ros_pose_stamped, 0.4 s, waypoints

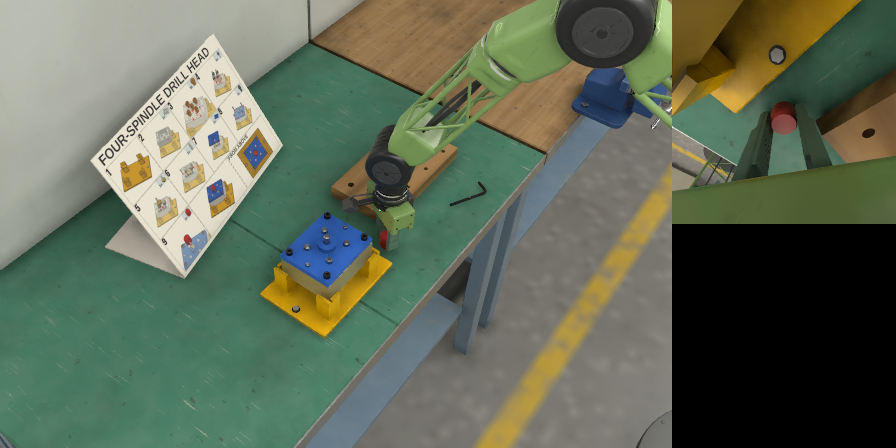R 902 77 7, 0 0 -100, 77 -63 0, 30. Base. Camera 586 1025 1202, 27 -60 -75, -91 -42 0
pose: {position: {x: 0.9021, y: 0.0767, z: 0.0066}, orientation: {x: 0.904, y: 0.428, z: 0.000, w: 0.000}}
gripper: {position: 0.0295}
base: {forward: 0.0000, left: 0.0000, turn_left: 0.000}

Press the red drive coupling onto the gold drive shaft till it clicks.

gripper: {position: 0.0185}
base: {forward: 0.0000, left: 0.0002, turn_left: 0.000}
